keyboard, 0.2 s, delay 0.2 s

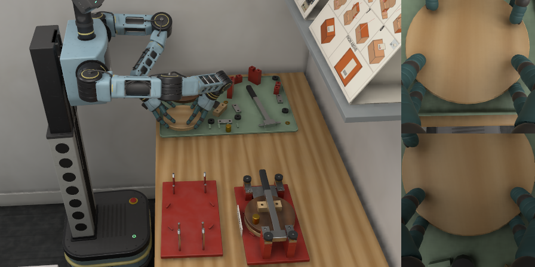R -32 1251 1684, -52 85 7, 14 0 99, 96, tips 19 -56 131, 19 56 131, -19 59 130, -19 -58 130. L -139 1249 1689, 66 75 3, 4 0 -100, 96, tips 19 56 131, 19 -56 131, -19 -61 130, -19 59 130. Base. Camera 1282, 0 63 78, 100 0 0

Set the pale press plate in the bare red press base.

R> a1 r32 s5 ring 0 1 0 L> r32 s5 middle 0 1 1 ring 0 -1 0
